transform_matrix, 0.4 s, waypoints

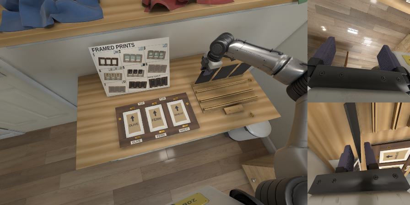R 528 -447 979, 0 0 -100, -99 11 0, 26. L 220 380 1282, 0 0 -100, 0 -100 0, 94. Base. Head -20 66. Camera 216 -20 1520, 38 -14 -91, -34 -94 0
right matrix: -0.109 -0.994 0.001 0.528 -0.994 0.109 -0.001 -0.447 0.000 -0.001 -1.000 0.979; gripper: 0.026
left matrix: 1.000 0.001 0.000 0.220 0.001 -1.000 0.000 0.380 0.000 0.000 -1.000 1.282; gripper: 0.094
base: 0.000 0.000 0.000
head: -0.348 1.151

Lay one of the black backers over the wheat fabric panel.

right matrix: -0.110 -0.994 0.001 0.529 -0.994 0.110 -0.001 -0.447 0.001 -0.001 -1.000 0.976; gripper: 0.000
